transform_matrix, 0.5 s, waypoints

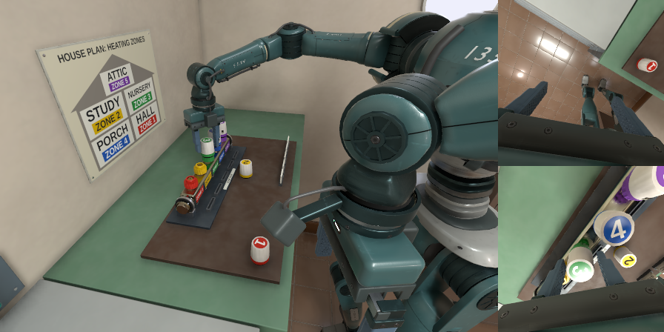R 567 -280 137, 1 1 -100, -83 -56 -1, 54. L 370 270 236, 0 0 -100, 0 -100 0, 110. Base. Camera 488 437 520, -6 -84 -54, -100 7 0
right matrix: 0.561 -0.828 0.008 0.567 -0.828 -0.561 0.007 -0.280 -0.001 -0.010 -1.000 0.137; gripper: 0.054
left matrix: 1.000 0.000 0.000 0.370 0.000 -1.000 0.000 0.270 0.000 0.000 -1.000 0.236; gripper: 0.110
base: 0.000 0.000 0.000

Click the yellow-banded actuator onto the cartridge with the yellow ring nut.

right matrix: 0.691 -0.723 -0.001 0.554 -0.723 -0.691 0.005 -0.280 -0.005 -0.003 -1.000 0.183
